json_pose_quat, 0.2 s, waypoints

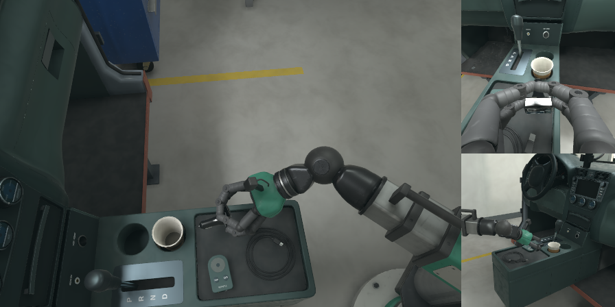R 234 -675 103, 69 -48 -55, -57 -82 0, 0, tips 18 -8 138, 18 1 135, -18 29 146, -18 -29 146. Camera 392 -507 805, -36 -32 -88, -64 77 -2
{"arm": {"position": [0.234, -0.675, 0.103], "rotation": [0.143, 0.840, -0.263, 0.453], "gripper": 0.000, "thumb": [0.018, -0.008, 0.138], "index": [0.018, 0.001, 0.135], "middle": [-0.018, 0.029, 0.146], "ring": [-0.018, -0.029, 0.146]}}

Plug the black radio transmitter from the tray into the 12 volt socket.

{"arm": {"position": [0.234, -0.675, 0.127], "rotation": [0.141, 0.843, -0.264, 0.446], "thumb": [0.018, 0.000, 0.135], "index": [0.018, -0.009, 0.130], "middle": [-0.018, -0.017, 0.122], "ring": [-0.018, 0.017, 0.122]}}
